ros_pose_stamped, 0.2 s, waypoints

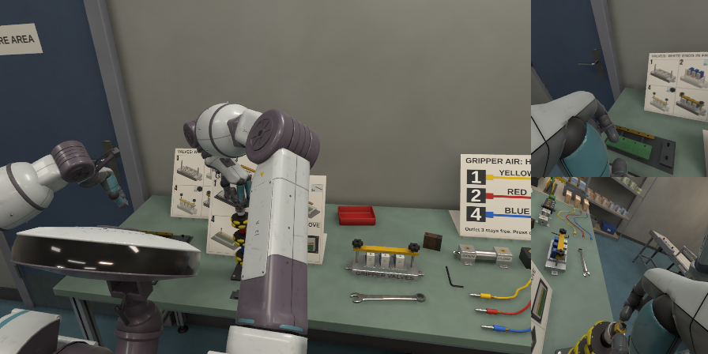R 726 13 260, -2 -3 -100, -55 -84 4, 11, tips 24 36 133, 26 80 136, 9 55 90. L 671 374 278, 24 -27 -93, -75 -66 0, 15, tips 24 -33 133, 26 -83 136, 9 -54 93. Base. Camera -213 -333 798, 88 24 -41, 23 -97 -6
right_pose: {position: {x: 0.7263, y: 0.0129, z: 0.2597}, orientation: {x: 0.958, y: -0.285, z: -0.008, w: 0.017}}
right_gripper: {position: 0.0107}
right_thumb: {thumb_x: 0.0244, thumb_y: 0.0362, thumb_z: 0.1334}
right_index: {index_x: 0.0259, index_y: 0.0797, index_z: 0.1356}
right_middle: {middle_x: 0.0090, middle_y: 0.0548, middle_z: 0.0901}
left_pose: {position: {x: 0.6711, y: 0.3735, z: 0.2781}, orientation: {x: 0.897, y: -0.404, z: 0.166, w: 0.075}}
left_gripper: {position: 0.0149}
left_thumb: {thumb_x: 0.0242, thumb_y: -0.0335, thumb_z: 0.1331}
left_index: {index_x: 0.0258, index_y: -0.0831, index_z: 0.1355}
left_middle: {middle_x: 0.0088, middle_y: -0.0544, middle_z: 0.0928}
base: {forward: 0.0000, left: 0.0000, turn_left: 0.000}

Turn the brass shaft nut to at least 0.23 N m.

right_pose: {position: {x: 0.7267, y: 0.0098, z: 0.2607}, orientation: {x: 0.999, y: -0.049, z: 0.000, w: 0.017}}
right_gripper: {position: 0.0100}
right_thumb: {thumb_x: 0.0242, thumb_y: 0.0371, thumb_z: 0.1333}
right_index: {index_x: 0.0258, index_y: 0.0798, index_z: 0.1355}
right_middle: {middle_x: 0.0090, middle_y: 0.0541, middle_z: 0.0925}
left_pose: {position: {x: 0.6709, y: 0.3725, z: 0.2785}, orientation: {x: 0.897, y: -0.404, z: 0.166, w: 0.074}}
left_gripper: {position: 0.0156}
left_thumb: {thumb_x: 0.0243, thumb_y: -0.0328, thumb_z: 0.1328}
left_index: {index_x: 0.0258, index_y: -0.0831, index_z: 0.1356}
left_middle: {middle_x: 0.0088, middle_y: -0.0542, middle_z: 0.0921}
base: {forward: -0.0001, left: 0.0001, turn_left: 0.000}
